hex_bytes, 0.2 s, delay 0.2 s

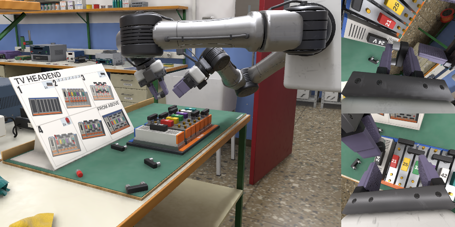R 28 221 1188, -75 66 1, 6 4 100, 75. L -34 222 1142, 45 89 -1, 89 -45 -6, 25. Base. Camera 417, 0 25 97, 100 1 0

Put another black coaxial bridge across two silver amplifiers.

81B7D587F82F8CA7A334A84382882A7E681A7C9D6D800800800
